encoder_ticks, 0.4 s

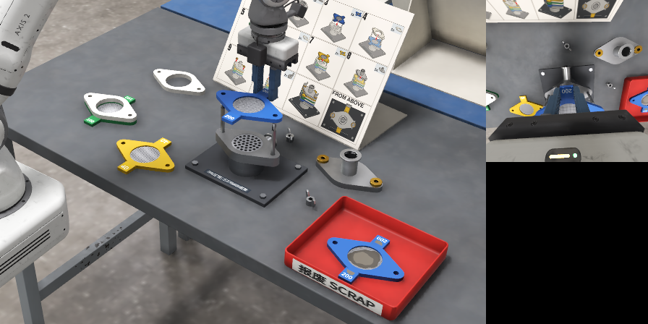R joints 34 28 95 0 57 -31, 514 -310 161, 0 0 -100, -6 -100 0, 25. Torso joints 507. Base. Camera -645 -1010 978, 68 44 -59, 56 -83 2
2439,2362,3132,2046,2700,1697,25,507,0,0,2048

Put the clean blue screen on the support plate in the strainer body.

2438,2366,3138,2045,2691,1698,1,507,0,0,2048
